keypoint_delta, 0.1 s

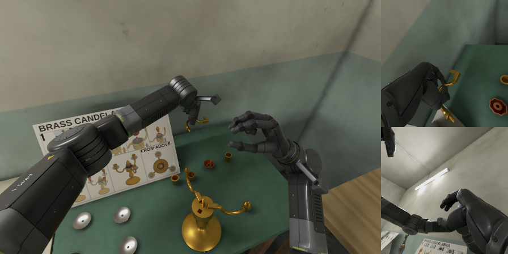R 100 293 311, -100 0 -8, -1 -98 21, 24, tips 15 27 125, 24 66 125, 6 66 125, -10 40 66, -21 39 60. L 13 476 592, 0 100 0, -24 0 -97, 0, tips 17 -36 106, 19 -54 107, 6 -45 62, -10 -43 56, -22 -42 51. Base. Head 9 38. Camera 634, 0 65 76, 100 1 0

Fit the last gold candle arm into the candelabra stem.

R500499500500505498500496500t500500500i500500500m500500500r500500500l501500501 L500495497505500495505501496t502484491i503515491m500500500r500500500l500500500 B500500500 E500500
